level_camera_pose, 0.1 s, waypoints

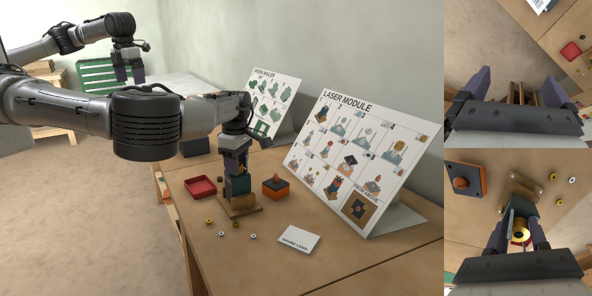R 19 369 709, 0 100 0, -54 0 -84, 41. L -324 165 999, 0 100 0, 78 0 -63, 94. Base. Camera 495, -2 40 91, 100 6 0
R505592427500600500446500416041 L419541500500600500578500437094 B500500500

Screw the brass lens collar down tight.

R504592427500600500514500401041 B500500499
